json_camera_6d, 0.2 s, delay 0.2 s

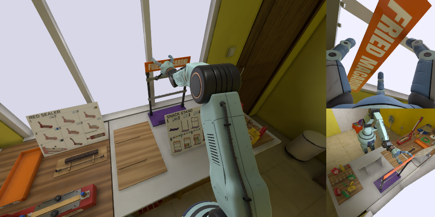R -11 -317 828, -36 -62 70, -1 -74 -67, 124, tips 0 -70 147, 61 35 147, -61 35 147. Base. Camera 1578, 0 -75 -66
{"arm": {"position": [-0.011, -0.317, 0.828], "rotation": [-0.933, 0.248, -0.259, -0.012, -0.744, -0.668], "gripper": 0.124, "thumb": [0.000, -0.070, 0.147], "index": [0.061, 0.035, 0.147], "middle": [-0.061, 0.035, 0.147]}, "base": [0.000, 0.000, 0.000]}

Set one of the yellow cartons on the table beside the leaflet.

{"arm": {"position": [0.002, -0.296, 0.803], "rotation": [-0.933, 0.248, -0.259, -0.012, -0.743, -0.669], "gripper": 0.124, "thumb": [0.000, -0.070, 0.146], "index": [0.061, 0.036, 0.147], "middle": [-0.061, 0.035, 0.147]}, "base": [0.000, 0.000, 0.000]}
